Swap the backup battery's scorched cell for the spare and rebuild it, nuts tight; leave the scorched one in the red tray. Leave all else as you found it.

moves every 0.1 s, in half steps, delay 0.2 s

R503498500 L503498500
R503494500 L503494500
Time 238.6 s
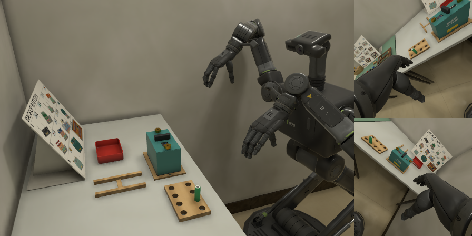C525 R544591540500600500410500457096t515488623i521606624m504606625r487607622l472604602e594549625 L565615448500600500590500543096t515512623i521394624m504394625r487393622l472396602e631603403

R504484502e500488503 L504482502e498496504
R507470503e501474504 L504468502e496488508
R507456503500500503500e503458505 L504456502500500503500e501476512
R505450504e504452502 L504450502e504468512
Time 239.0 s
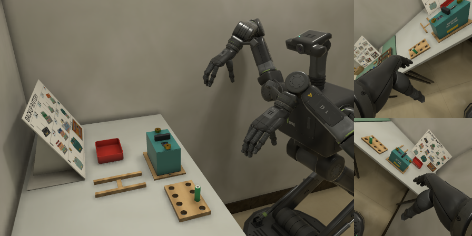C525 R545587540500600500410500457096t515488623i521606624m504606625r487607622l472604602e594547625 L565612448500600500590500543096t515512623i521394624m504394625r487393622l472396602e631601404

R503442500e504448499 L504442502e502460513
R502444499e505448497 L503444500e500460514
R500452500e506450498 L500452500e502462510
R500456500e506452501 L500456500e504462509
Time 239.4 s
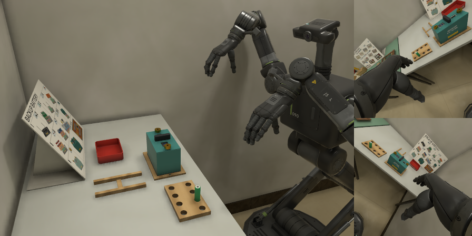C525 R545576540499600500410499457096t515488623i521606624m504606625r487607622l472604602e595537625 L566601448499600500590501543096t515512623i521394624m504394625r487393622l472396602e631594407

R500458500e504452499 L500458500e506462508
R502456499e504452499 L500458500e506464508
R501456502e504454499 L500456500e504464509
R500458500e503454500 L500458500e503464508
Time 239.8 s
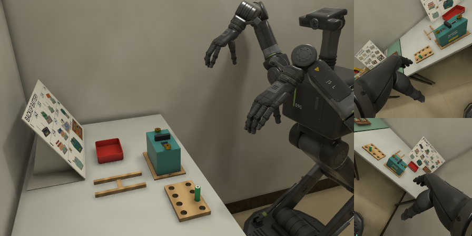C525 R545568540499600500410499457096t515488623i521606624m504606625r487607622l472604602e596527625 L566592448499600500590501543096t515512623i521394624m504394625r487393622l472396602e632586408

R500458500e503454500 L500460500e503464508
R500458500e502454499 L500458500e503464508
R500458500e502454499 L502458499e503464508
R499458498e502454499 L502458499e500464507
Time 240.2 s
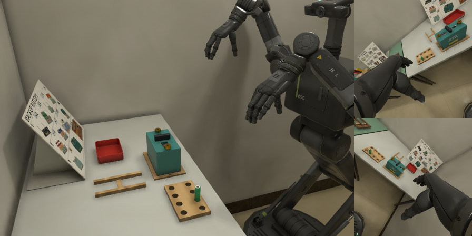C525 R545559540499600500410499457096t515488623i521606624m504606625r487607622l472604602e597517624 L565583448499600500590501543096t515512623i521394624m504394625r487393622l472396602e633579410

R499456498e500454497 L500458500e500464507
R500458500499500498500e500454497 L500458500499500498500e499464508
R500458500e502454499 L500458500e496466508
R500462500e499456498 L500462500e497470507
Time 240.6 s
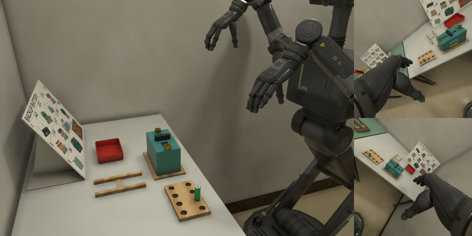C525 R545551540499600500410499457096t515488623i521606624m504606625r487607622l472604602e597508624 L565575448499600500590501543096t515512623i521394624m504394625r487393622l472396602e633571412

R500470500e497460500 L500470500e499478506
R500484500e496474501 L500484500e496492505
Re497490500 Le495504503
hold
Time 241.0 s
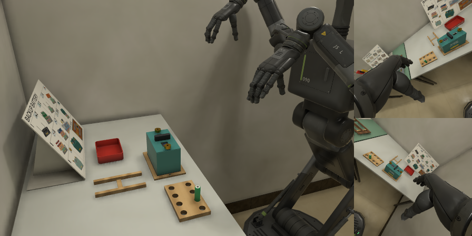C525 R544545540500600500410500457096t515488623i521606624m504606625r487607622l472604602e597500624 L565569448500600500590500543096t515512623i521394624m504394625r487393622l472396602e633567413

hold
hold
hold
hold
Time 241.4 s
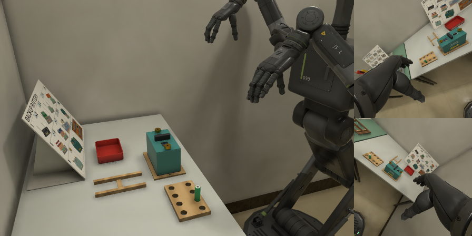C525 R544545540500600500410500457096t515488623i521606624m504606625r487607622l472604602e597500624 L565569448500600500590500543096t515512623i521394624m504394625r487393622l472396602e632567413

B504503500
B511508500
R499498496 B521514500
R496500488502500499500 L495502489502500499500 B529520500
R492500486 B537527500
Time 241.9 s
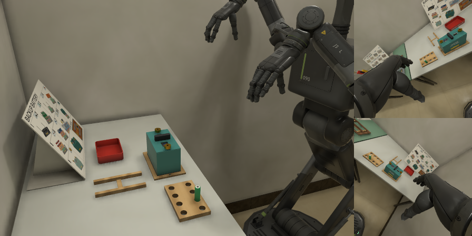C525 R543544538500600499410499457096t515488623i521606624m504606625r487607622l472604602e594500620 L564569446500600499590501543096t515512623i521394624m504394625r487393622l472396602e630567409

B544532500
B550535501
B554537501
B556539500
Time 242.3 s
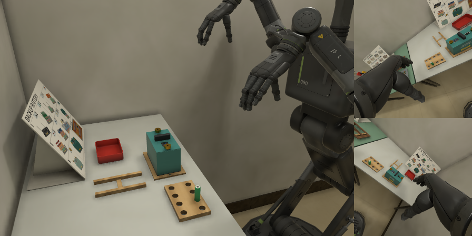C525 R533545519500600500410500457096t515488623i521606624m504606625r487607622l472604602e583499600 L554569427500600500590500543096t515512623i521394624m504394625r487393622l472396602e619567389

B556539500
B556539500
B555539500
B551536500
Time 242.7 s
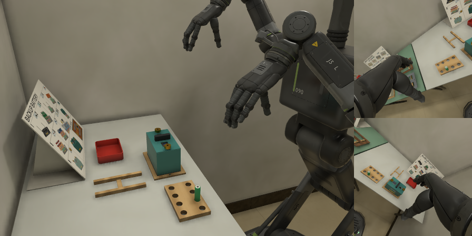C525 R519545494500600500410500457096t515488623i521606624m504606625r487607622l472604602e569500575 L539569402500600500590500543096t515512623i521394624m504394625r487393622l472396602e605567364

B546532501
B540528501
B534524500
B525518500
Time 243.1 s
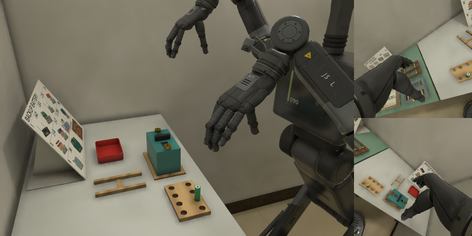C525 R506545471500600500410500457096t515488623i521606624m504606625r487607622l472604602e557500554 L527570379500600500590500543096t515512623i521394624m504394625r487393622l472396602e593567343

B516512500
B507505500
hold
hold
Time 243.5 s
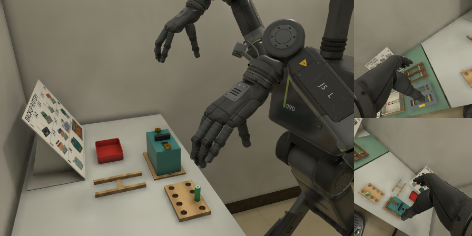C525 R500545461500600500410500457096t515488623i521606624m504606625r487607622l472604602e553500546 L521570369500600500590500543096t515512623i521394624m504394625r487393622l472396602e589567335

hold
R498500497
hold
hold
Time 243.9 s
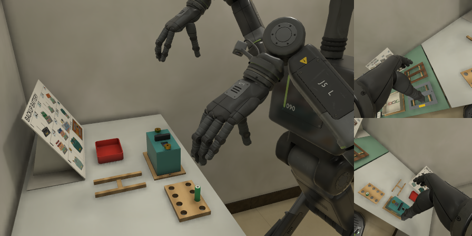C525 R501544462500600500410500457096t515488623i521606624m504606625r487607622l472604602e553500546 L522569370500600500590500543096t515512623i521394624m504394625r487393622l472396602e589567335

hold
L504498502
hold
hold
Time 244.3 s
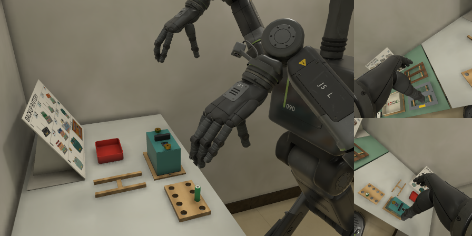C525 R500545461500600500410500457096t515488623i521606624m504606625r487607622l472604602e553500546 L521569369500600500590500543096t515512623i521394624m504394625r487393622l472396602e589567335

hold
Ri501500500r500494501l500499500
Ri502500500m501500500r500467498l502482507
Rm502500500r502439474l505451500
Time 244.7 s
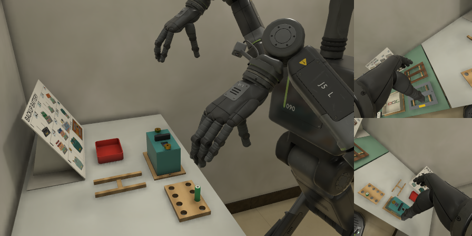C525 R501545462500600500410500457096t515488623i521606624m504606625r487605622l472604602e553500546 L522569370500600500590500543096t515512623i521394624m504394625r487393622l472396602e589567335

Ri502500500m502500500r502446453l507438474
Rr504471452l505458454
Rr502493474
Rr500499492l501500481
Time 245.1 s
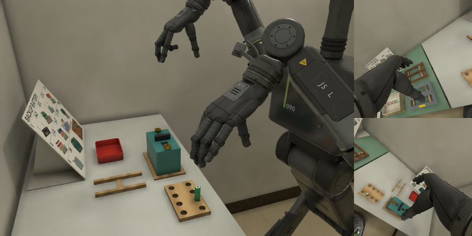C525 R501545462500600500410500457096t515488623i524605624m506606625r490541578l478539580e553500546 L522569370500600500590500543096t515512623i521394624m504394625r487393622l472396602e589567335

Rr500500495l501500493
hold
R503500500499500498500
R506500501494502495500
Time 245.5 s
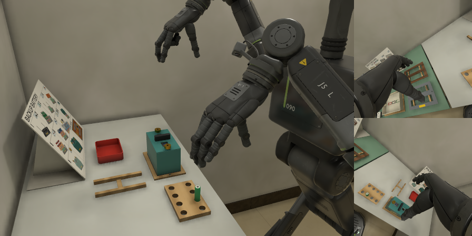C525 R501545462500600500410500457096t515488623i524605624m506606625r490540567l479539560e553500546 L522569370500600500590500543096t515512623i521394624m504394625r487393622l472396602e589567335

R509500503489504491500e506504513
R511500505484506487500e511506516
R513500505479506483500e513508522
R517498503473508479500e514514527
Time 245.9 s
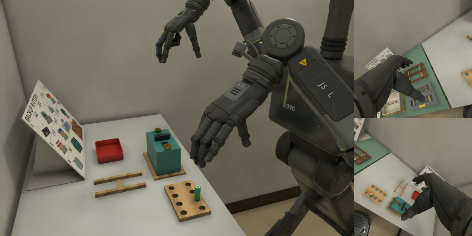C525 R502545462506600493409502459096t515488623i524605624m506606625r490540567l479539560e554501548 L522569370500600500590500543096t515512623i521394624m504394625r487393622l472396602e589567335

R519494503467510477500e516516533
R519490503462512473500e515522536
R520484501455514468500e517524539
R519478499450516464500e519528541
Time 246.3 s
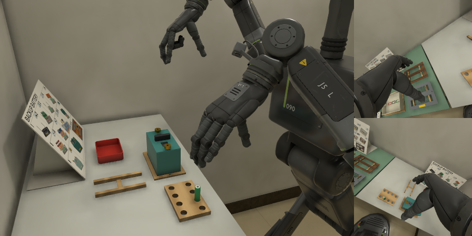C525 R506544462521593470407509464096t515488623i524605624m506606625r490540567l479539560e557504555 L522569370500600500590500543096t515512623i521394624m504394625r487393622l472396602e589567335

R516470499445518463500e518534543
R511460502441520461500e518538546
R505452507435522455500e516544547
R496444512430522452500e513548547
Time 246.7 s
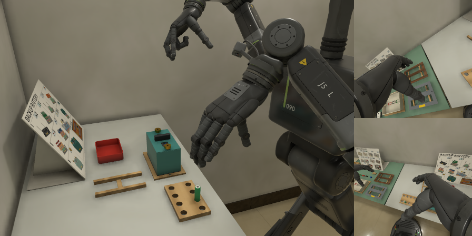C525 R510538460536567435407521470096t515488623i524605624m506606625r490540567l479539560e560511563 L522569370500600500590500543096t515512623i521394624m504394625r487393622l472396602e589567335

R487440519426524447500e510554546
R475438527424526443500e508560543
R464442535423528439500e504564541
R450452544424526433500e499566537
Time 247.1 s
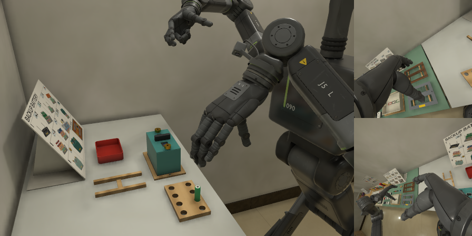C525 R507523463537510408413539470096t515488623i524605624m506606625r490540567l479539560e563521573 L522569370500600500590500543096t515512623i521394624m504394625r487393622l472396602e589567335

R439464552425526428500e496566532
R431484555428524426500e491570528
R426506554431524419500e486572525
R421532548435520414500e479570519
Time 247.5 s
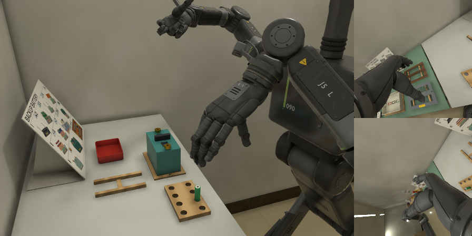C525 R494514474509449414432560458096t515488623i524605624m506606625r490540567l479539560e562535579 L522569370500600500590500543096t515512623i521394624m504394625r487393622l472396602e589567335

R421560538439518406500e474568511
R423586522443514398500e465572505
R426614505445512387500e457568498
R430642488445512372500e443568488
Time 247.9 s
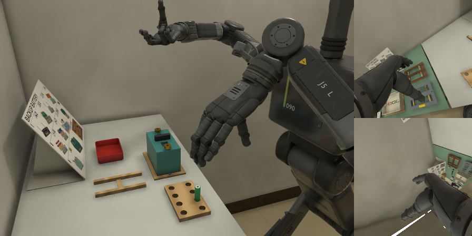C525 R475525483456430444470570435096t515488623i524605624m506606625r490540567l479539560e557549582 L522569370500600500590500543096t515512623i521394624m504394625r487393622l472396602e589567335

R445666470449510357500e436566481
R469668459455512356500
R493648459464514369500
R510626462472518383500
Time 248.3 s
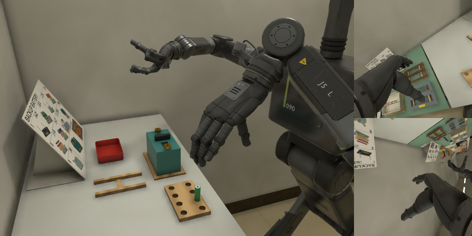C525 R462558480407484468522545413096t515488623i524605624m506606625r490540567l479539560e545562579 L522569370500600500590500543096t515512623i521394624m504394625r487393622l472396602e589567335

R522606465480520394500e448534468
R531588471484522404500e454524466
R536572475490524412500
R542566476494524419500
